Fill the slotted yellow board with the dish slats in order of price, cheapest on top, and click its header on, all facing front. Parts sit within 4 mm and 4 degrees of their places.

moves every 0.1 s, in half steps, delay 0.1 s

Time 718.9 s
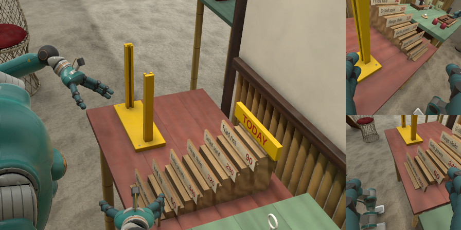C536 R483700432490545589599500511126t500425646i512574647m488574647e446715335 L443701547575542449454478414126t500575645i512426647m488426647e332709573

hold
R500492500e498490498 L500492500e508510500
R498474500500500498500e496468494 L498474500500500498500e520520494
R498456500e494446490 L498456500e528514492
R498446500502500498500e494436492 L500446498502500498500e530500496
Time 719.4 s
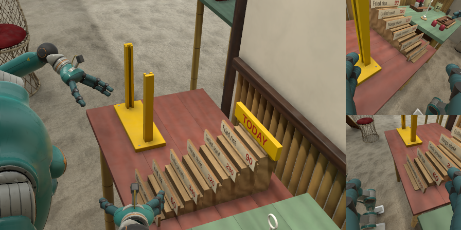C536 R483696432491545589599499511126t500425646i512574647m488574647e446712335 L443697547576541450454478414126t500575645i512426647m488426647e334711573

R500444498e494436492 L500444498e528488500
R500452498e494440494 L500452498e524482500
R500466500498500500500e492448496 L500466500e516480496
R502488500498500502500e488462500 L502488502498500504500e508486490
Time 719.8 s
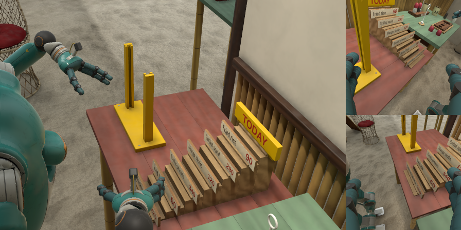C536 R483684432491545589599498512126t500425646i512574647m488574647e445698333 L443685546576541450454480414126t500575645i512426647m488426647e341709572

R504506500498500504500e492482500 L502504502e506494490
Le502500496
L500504500500500502500
hold
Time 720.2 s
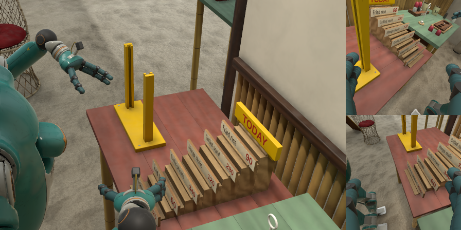C536 R483685432489545589599500512126t500425646i512574647m488574647e443693333 L443686547575542449455477414126t500575645i512426647m488426647e342708570

hold
L516486496508504502500t500495500i500505500m500505500
L534474490516510506500t500491500i500509500m500509500
L552462484522514510500t500488500i500512500m500512500
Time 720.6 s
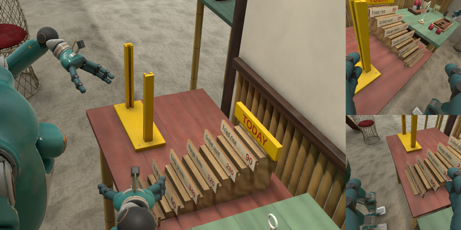C536 R483684432490545589599500512126t500425646i512574647m488574647e443693333 L446684546574545449453480414126t500572646i512429647m488429647e344706573

L564454482528516512500t500490500i500511500m500511500
L570448480532518512500t500492500i500511500m500511500
L568448480530518510500t500494500i500511500m500511500
L558454482526516510500t500495500i500511500m500511500e578370537
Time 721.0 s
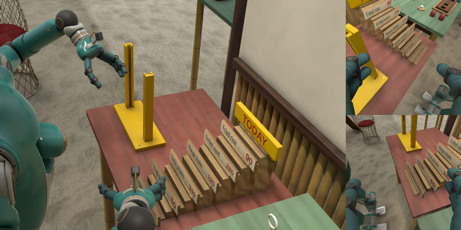C536 R483684432490546588599500512126t500425646i512574647m488574647e443693333 L459675542562562452443494418099t500560646i512443647m488443647e363685591

L550460486522514508500t500494500i500511500m500511500e564388522
L546464488520512506500t500493500i500511500m500511500e572418508
L546466488520512508500t500492500i500511500m500511500e594458499
L548462486522512508500t500491500i500512500m500512500e612484491
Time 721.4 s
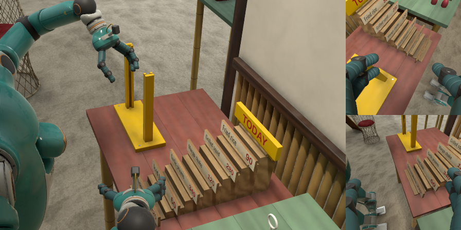C536 R483684432490546588599500512126t500425646i512574647m488574647e443693333 L470667539553573457435503424078t500552646i512457647m488457647e379661596

L546468484520512506500t500491500i500512500m500512500e610492483
L536474486516510504500t500491500i500512500m500512500
L522480492512506504500t500491500i500512500m500512500
Lt500489500i500511500m500511500
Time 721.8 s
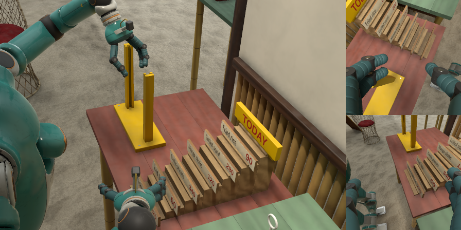C536 R483684432490545588599500512126t500425646i512574647m488574647e443693333 L478661537547581464429509430054t500541646i512471647m488471647e400658593

L502498498t500488500i500506500m500506500
Lt500487500i500504500m500504500
Lt500493499
Lt500489496i500510497m500510497 B501500499
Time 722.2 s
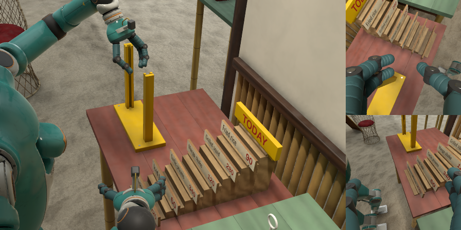C536 R483684432490545588599500512126t500425646i512574647m488574647e443693333 L479660536546582465429510430031t500527646i512479647m488479647e403656592

Lt500495500i500501500m500501500 B508501490
Lt500486496i500510497m500510497 B521502474
L506502502500502500500t500501501i500496501m500496501 B536503456
Lt500502501i500496501m500496501 B544503447
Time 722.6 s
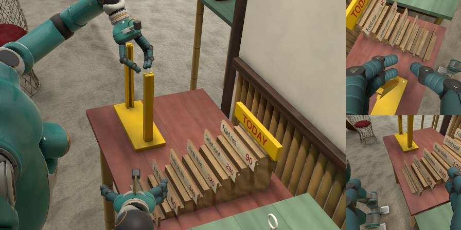C536 R486684429495545589600499506126t500425646i512574647m488574647e442693333 L487660533545581463426511434014t500516643i512486645m488486645e411656593

B544502447
B536502457
B521502474
hold
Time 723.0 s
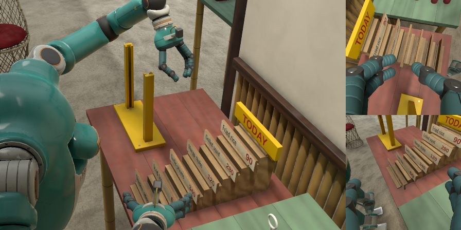C536 R500684421507545589600500492126t500425646i512574647m488574647e440693332 L515660525538582456416510446023t500521645i512480647m488480647e448657594

hold
hold
hold
hold
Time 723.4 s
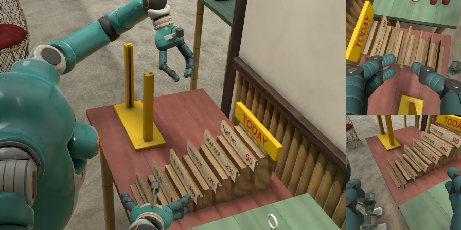C536 R498684421507545589600499492126t500425646i512574647m488574647e440693332 L514660524538581456416510446023t500521645i512480647m488480647e452656594

hold
hold
hold
R500500500 L500500500
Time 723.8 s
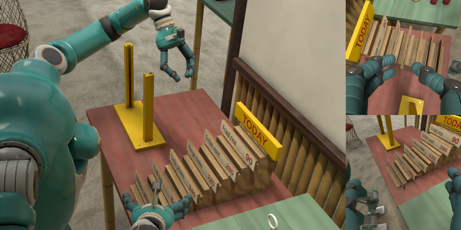C536 R498684421507545589600500492126t500425646i512574647m488574647e440693332 L515660524538581456416510446023t500521645i512480647m488480647e452657594

hold
hold
L502504494
L506512486500502504500
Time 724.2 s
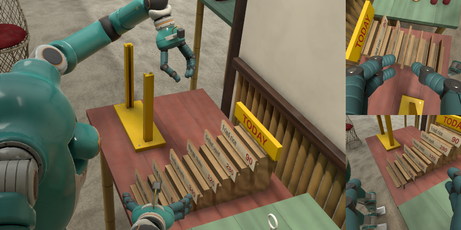C536 R499684421507545589600500492126t500425646i512574647m488574647e440693332 L515660524538581456416510446023t500521645i512480647m488480647e452657594

L512522476502502506500e518498490
L516530466502502506500e524494486
L518536458504502508500e530496482
L518546450504504510500e538496476
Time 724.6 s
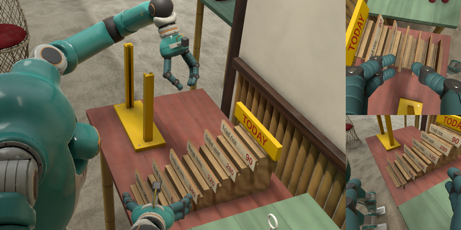C536 R499684421507545589600500492126t500425646i512574647m488574647e440693332 L517666519534584457415507448023t500521645i512480647m488480647e455656592

L516552444506506510500e540492472
L514562440510506512500e544492468
L512564438512504510500e546486462
L510568440514504510500e544484462
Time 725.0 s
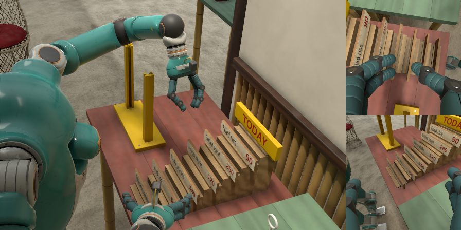C536 R499684421507545589600500492126t500425646i512574647m488574647e440693332 L520678506525589461413503452023t500521645i512480647m488480647e464655586

L504570444516506510500e542482460
L500572450518506508500e542480456
L498570456520506506500e538476458
L498568466520504504500e534476458
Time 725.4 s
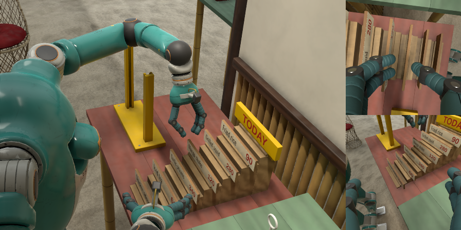C536 R499684421507546589600500492126t500425646i512574647m488574647e440693332 L521693495517594472411503455023t500521645i512480647m488480647e473651577

L498560476520504502500e528476460
L498554486520504500500e524478464
L498548492518504500500e520480468
L498540496514502500500e516482472
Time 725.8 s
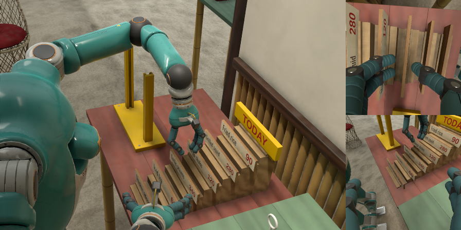C536 R499684421507545589600500492126t500425646i512574647m488574647e440693332 L520706491515598486409508459023t500521645i512480647m488480647e480646568

L500528498512502500500e510484478
L498522502508502500500e508490484
L500510500504500500500
L500504500502500500500
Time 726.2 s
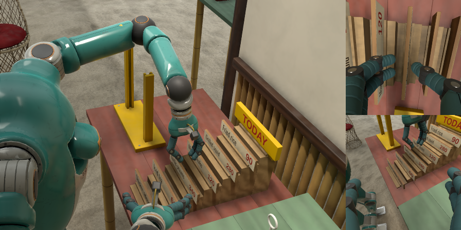C536 R499684421507545589600500492126t500425646i512574647m488574647e440693332 L520712491515599493408511461023t500521645i512480647m488480647e482643563

L500498500
hold
hold
L500526498
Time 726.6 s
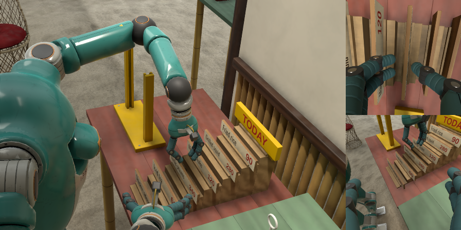C536 R499684421507545589600500492126t500425646i512574647m488574647e440693332 L520712490515599493408512461023t500521645i512480647m488480647e483643562

L502550498
L502556498500498498500
L500548498
L498542498
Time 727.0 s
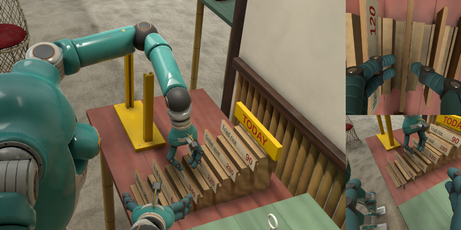C536 R499684421507545589600500492126t500425646i512574647m488574647e440693332 L520721490516598493409512461023t500521645i512480647m488480647e484647562

L500538500t500496500i500504500m500504500
L502534500i500505500m500505500
L500530500t500497499i500503499m500503499
L500518500t500484493i500513495m500513495
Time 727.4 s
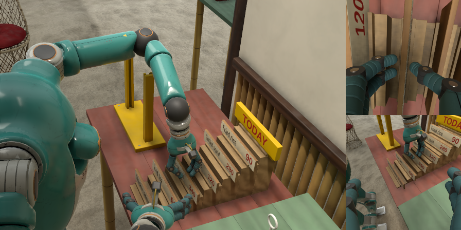C536 R499684421507545589600500492126t500425646i512574647m488574647e440693332 L520729490516598493409512461017t500517645i512484647m488484647e484652561

Lt500495499i500505499m500505499
Lt500487495i500511496m500511496
Lt500483491i500514494m500514494
Lt500472482i500523488m500523488
